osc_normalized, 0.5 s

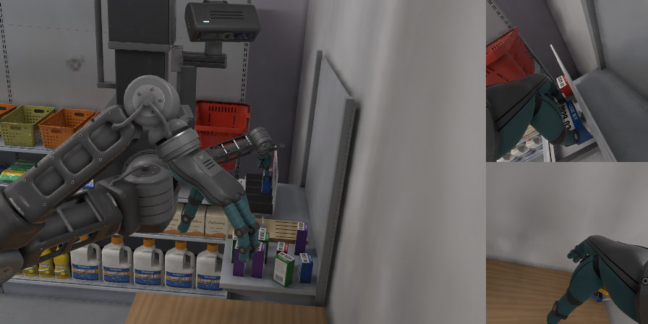R 174 -491 564, 1 0 -100, 87 -49 1, 96, tips 15 -12 123, 21 106 124, 4 106 125, -13 107 122. L 411 708 139, 13 -1 -99, -10 -99 0, 32, tips 15 -14 125, 15 -78 125, 6 -45 63, -10 -43 56. Base. Camera 152 -1132 953, 8 92 -38, 100 -6 7

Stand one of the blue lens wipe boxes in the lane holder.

[0.000, 0.000, 0.000, 0.000, 0.000, 0.000, -1.00, 0.000, 0.000, 0.000, 0.000, 0.000, 0.000, 0.000, 0.000, 0.000, 0.000, 0.000, 0.000, 0.044, -0.003, -0.177, -0.028, 0.003, 0.014, 0.65, 0.000, 0.000, 0.000, 0.000, 0.000, 0.000, 0.000, 0.000, 0.000, 0.000, 0.000, 0.000, 0.000, 0.000, 0.000]
